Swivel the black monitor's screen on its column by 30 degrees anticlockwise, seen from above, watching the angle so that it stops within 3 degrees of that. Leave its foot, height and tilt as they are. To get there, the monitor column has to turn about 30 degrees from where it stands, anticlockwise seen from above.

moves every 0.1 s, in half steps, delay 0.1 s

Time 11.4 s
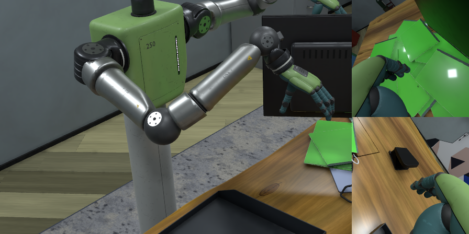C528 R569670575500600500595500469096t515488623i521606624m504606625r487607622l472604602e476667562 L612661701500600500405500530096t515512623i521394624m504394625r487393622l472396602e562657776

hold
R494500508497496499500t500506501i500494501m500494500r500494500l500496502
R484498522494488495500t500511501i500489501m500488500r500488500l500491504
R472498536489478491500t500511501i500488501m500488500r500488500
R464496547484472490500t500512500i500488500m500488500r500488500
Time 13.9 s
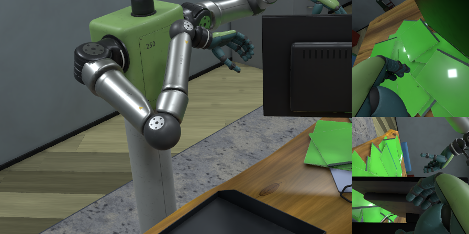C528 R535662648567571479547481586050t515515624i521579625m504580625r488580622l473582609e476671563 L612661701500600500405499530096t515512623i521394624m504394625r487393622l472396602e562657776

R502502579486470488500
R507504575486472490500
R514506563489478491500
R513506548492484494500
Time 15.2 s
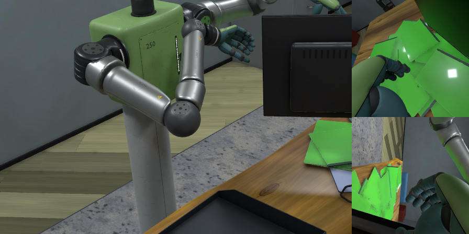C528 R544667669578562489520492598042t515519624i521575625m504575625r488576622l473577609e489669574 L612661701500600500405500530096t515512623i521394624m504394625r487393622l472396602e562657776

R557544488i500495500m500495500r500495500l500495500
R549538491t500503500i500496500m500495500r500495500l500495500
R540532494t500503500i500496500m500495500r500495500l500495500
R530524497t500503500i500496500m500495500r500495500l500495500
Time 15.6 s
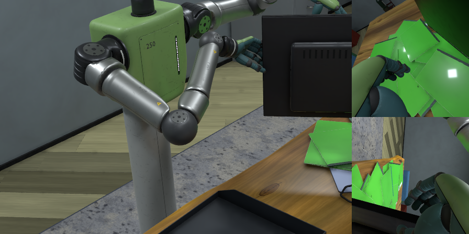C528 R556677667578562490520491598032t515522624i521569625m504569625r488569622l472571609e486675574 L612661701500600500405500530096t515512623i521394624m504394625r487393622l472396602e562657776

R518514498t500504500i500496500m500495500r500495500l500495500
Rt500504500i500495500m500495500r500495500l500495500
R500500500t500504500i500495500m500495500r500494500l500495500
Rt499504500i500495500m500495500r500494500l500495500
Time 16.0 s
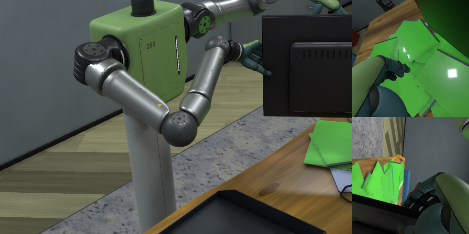C528 R559679667578561490520491598022t516526624i521564625m504563625r488563622l472565609e486677575 L612661701500600500405500530096t515512623i521394624m504394625r487393622l472396602e562657776

Rt499504500i500495500m500495500r500494500l500495500
Rt500504500i500495500m500495500r500494500l500495500
Rt500499500i500495500m500495500r500494500l500495500
Rt500499500i500495500m500495500r500499500l500495500
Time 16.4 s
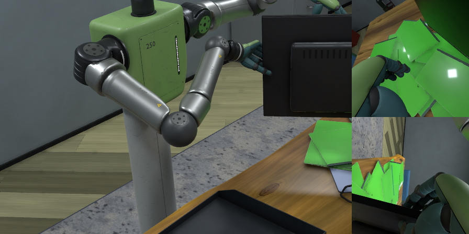C528 R559679667578561490520491598013t515530624i521558625m504557625r487556622l472558609e486677575 L612661701500600500405500530096t515512623i521394624m504394625r487393622l472396602e562657776

Ri500495500m500500499r500500499l501496500
R498500492500498500500t500502500m500499500r500498499l501497500
R493500483500494500500t501507499i500498499m500498499r500498499l500499500
R487500473500490500500t501511498i500496498m500496499
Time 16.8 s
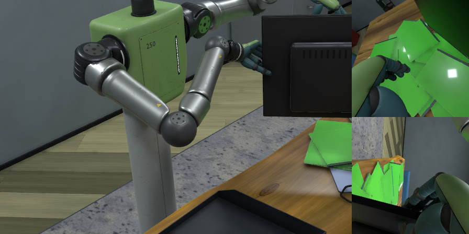C528 R558679666578561491519491598012t515528625i521555626m504556626r487555622l472554610e486676574 L612661701500600500405500530096t515512623i521394624m504394625r487393622l472396602e562657776

R482502462500488500500t501513496i499494497m500496498r500498499l500498499
R478502450500484500500t501512497l501498499
R475502441500480500500t501513497i499492497m500494498
R476502436500478500500
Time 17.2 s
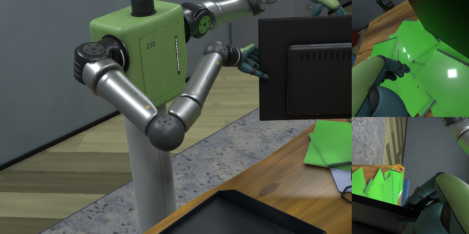C528 R554679658579561499508491599010t515530624i521555625m504555625r487555622l472554609e478674566 L612661701499600500405500530096t515512623i521394624m504394625r487393622l472396602e562657776

R478502436501478502500
R481502433501480502500
R485500431500480500500
R489502432500478500500
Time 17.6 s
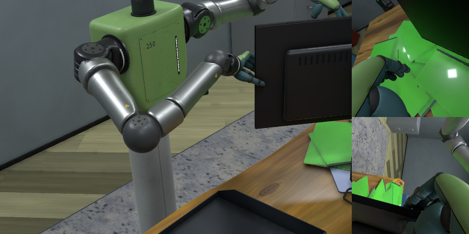C528 R549679645578561512491491599009t515530625i521555625m503555626r487555622l472554609e463667554 L612661701500600500405500530096t515512623i521394624m504394625r487393622l472396602e562657776

R493502431501478502500
R496500434501480502500
R498502440502482499500
R501502449502486499500
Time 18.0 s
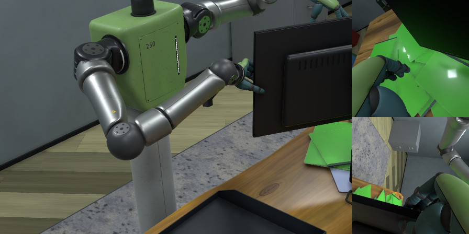C528 R546679632575562525475491597009t515530625i521555625m503555626r487555622l472554609e454669551 L612661701500600500405500530096t515512623i521394624m504394625r487393622l472396602e562657776

R503502461500490500500
R505500475500494500500
R505500488
hold
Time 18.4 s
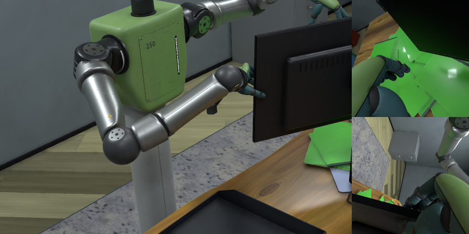C528 R546679626573561530468491594009t515530625i521555625m503555626r487555622l472554609e451672550 L612661701500600500405500530096t515512623i521394624m504394625r487393622l472396602e562657776

hold
Rt500509497i500495498m501496498l500499500
R503500495t500503500i500499500m500499500r500499500l500499500
R503498495t500499500i500501500m500501500r500501500l500501500
R501496496t500499500i500501500m500501500r500502500
R496494495t500498500i500502500m500502500r500502500l500502500
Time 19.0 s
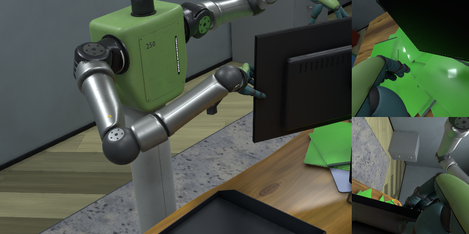C528 R545679626573561530468491594012t515529625i521556626m503556626r487556622l472555609e450672550 L612661701500600500405500530096t515512623i521394624m504394625r487393622l472396602e562657776

R487488492t500497500i500502500m500502500r500503500l500502500
R473478488t500495499i500508499m500508499r500508500l500506500
R459466484t500491500i500513500m500514499r500512499l500518499
R447454477t500488500i500517500m500517499r501516500l500521499
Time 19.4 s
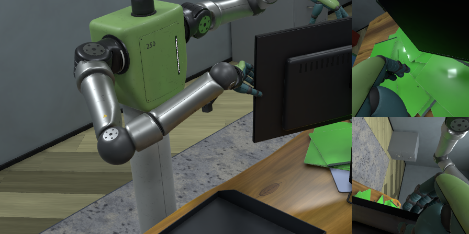C528 R541675623573561530469491595022t515525624i521562625m503562626r487562622l472560610e447671549 L612661701499600500405499530096t515512623i521394624m504394625r487393622l472396602e562657776

R439448473t500488500i500515500m500515500l500516500
R438448476t500493500r500510500l501508500e445470484
R443452478t500498500r500506500l500504500
R455464483t500501500l500502500
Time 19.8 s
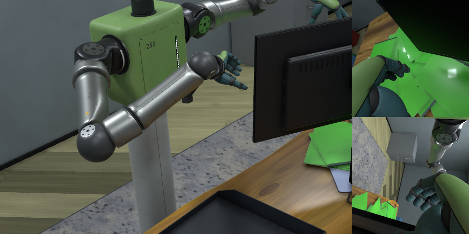C528 R528664618573561530469491595051t515513625i521579625m503579625r487578622l473580609e436666546 L612661701499600500405499530096t515512623i521394624m504394625r487393622l472396602e562657776

R468474485
R485486492
hold
hold
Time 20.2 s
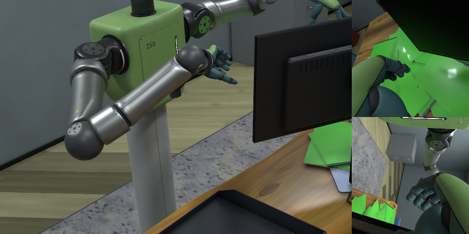C528 R522659616573561530469491595050t515514625i521579625m503579626r487580622l472582609e429663545 L612661701500600500405500530096t515512623i521394624m504394625r487393622l472396602e562657776

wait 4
R498500501
hold
R500500500
hold
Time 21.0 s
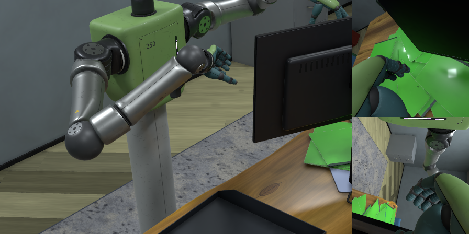C528 R522659616573561530469491595050t515514625i521579625m503579626r487580622l472582609e429663545 L612661701500600500405500530096t515512623i521394624m504394625r487393622l472396602e562657776

hold
hold
hold
hold
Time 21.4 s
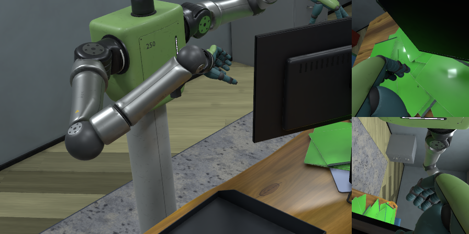C528 R522659616573561530469491595050t515514625i521579625m503579626r487580622l472582609e429663545 L612661701500600500405500530096t515512623i521394624m504394625r487393622l472396602e562657776

hold
hold
hold
hold
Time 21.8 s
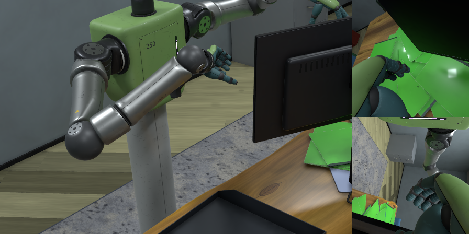C528 R522659616573561530469491595050t515514625i521579625m503579626r487580622l472582609e429663545 L612661701500600500405499530096t515512623i521394624m504394625r487393622l472396602e562657776

done
